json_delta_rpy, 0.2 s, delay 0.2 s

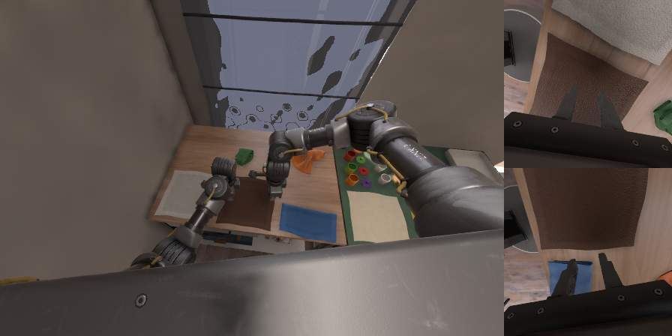R 434 -124 840, 0 0 -100, 100 -6 0, 36. L 461 55 814, 0 1 -100, 100 -4 0, 34. Base. Head -6 57. Camera 119 -7 1545, 54 -5 -84, -10 -99 0

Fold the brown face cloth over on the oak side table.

{"right": {"position": {"x": -0.3, "y": 2.0, "z": -29.5}, "rotation": {"roll": -0.1, "pitch": -0.3, "yaw": -2.8}}, "left": {"position": {"x": 5.0, "y": 4.1, "z": -21.2}, "rotation": {"roll": 0.0, "pitch": -0.3, "yaw": -3.4}}}
